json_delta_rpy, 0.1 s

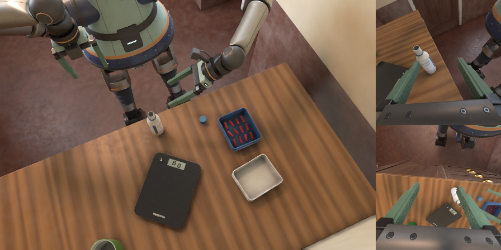R 315 -148 283, 0 0 -100, 0 100 0, 80. L 413 55 151, -17 -83 -53, -94 30 -16, 80. Camera 860 -26 937, -38 10 -92, 39 92 -6

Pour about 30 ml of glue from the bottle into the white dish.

{"left": {"position": {"x": 5.8, "y": -4.8, "z": -5.6}, "rotation": {"roll": -1.9, "pitch": 1.9, "yaw": 2.9}}}
